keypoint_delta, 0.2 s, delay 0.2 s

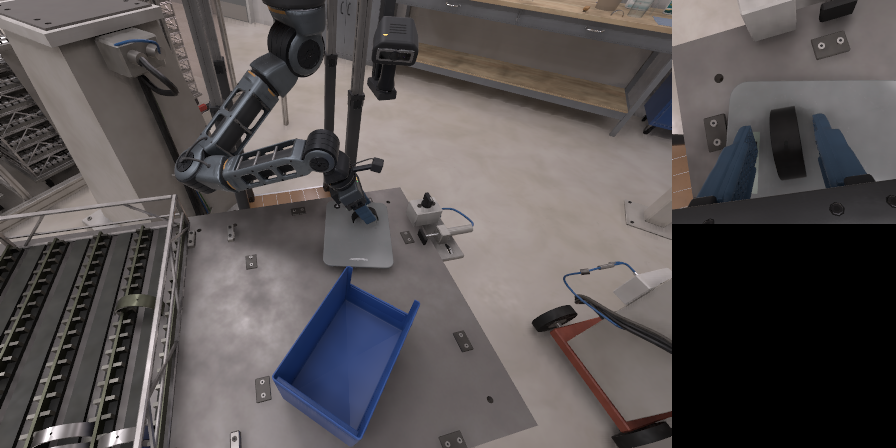R 102 560 554, 53 85 8, 15 0 -99, 52. Camera 610, 3 74 67, 100 -4 0

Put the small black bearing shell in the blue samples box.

R500504500506500461494500540
